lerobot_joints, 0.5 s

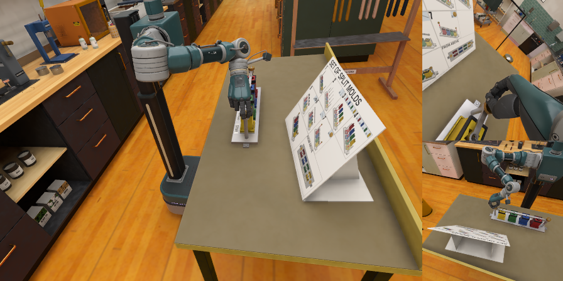R joints 112 62 -118 118 68 -104 133, 470 -328 984, 1 0 -100, 16 -99 0, 0, tips 30 56 114, 23 59 125, 6 61 124, -10 43 56, -22 42 51. Torso joints 691. Base. Camera 592 -1073 1481, -27 73 -62, 96 23 -14
{"j1.pos": 111.9, "j2.pos": 62.0, "j3.pos": -118.1, "j4.pos": 117.6, "j5.pos": 67.6, "j6.pos": -103.5, "j7.pos": 133.1, "grip.pos": 0, "thumb_x.pos": 30.4, "thumb_y.pos": 56.5, "thumb_z.pos": 113.7, "index_x.pos": 23.1, "index_y.pos": 58.8, "index_z.pos": 124.5, "middle_x.pos": 6.0, "middle_y.pos": 61.0, "middle_z.pos": 123.5, "ring_x.pos": -10.1, "ring_y.pos": 43.0, "ring_z.pos": 56.0, "little_x.pos": -21.9, "little_y.pos": 41.7, "little_z.pos": 51.2, "t1.pos": 690.8, "forward.pos": 0.0, "left.pos": 0.0, "turn_left.pos": 0.0}

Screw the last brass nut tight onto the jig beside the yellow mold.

{"j1.pos": 114.7, "j2.pos": 61.5, "j3.pos": -119.3, "j4.pos": 118.2, "j5.pos": 69.7, "j6.pos": -104.0, "j7.pos": 132.5, "grip.pos": 31, "thumb_x.pos": 17.3, "thumb_y.pos": 23.4, "thumb_z.pos": 123.9, "index_x.pos": 23.5, "index_y.pos": 71.9, "index_z.pos": 124.7, "middle_x.pos": 6.2, "middle_y.pos": 73.2, "middle_z.pos": 124.8, "ring_x.pos": -10.1, "ring_y.pos": 40.2, "ring_z.pos": 63.8, "little_x.pos": -20.9, "little_y.pos": 39.7, "little_z.pos": 55.2, "t1.pos": 690.0, "forward.pos": -0.3, "left.pos": 0.2, "turn_left.pos": 0.1}
